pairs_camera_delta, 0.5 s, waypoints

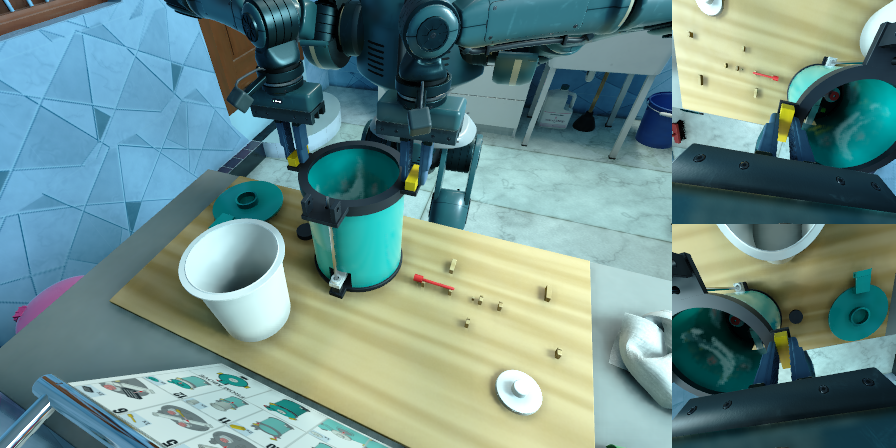R -69 -124 616, 9 72 69, -91 -23 36, 15. L 122 -78 546, 8 72 69, -90 -24 36, 15. Base. Camera 583, -9 -71 -70

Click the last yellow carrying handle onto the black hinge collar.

R: position x=+1 y=+10 z=+10 rotation rx=+0.5 ry=+0.6 rz=+0.5 grip=-15 | L: position x=+1 y=+4 z=+3 rotation rx=+0.4 ry=+0.1 rz=+0.0 grip=-15 | base forward=+0 left=+0 turn_left=+0.0
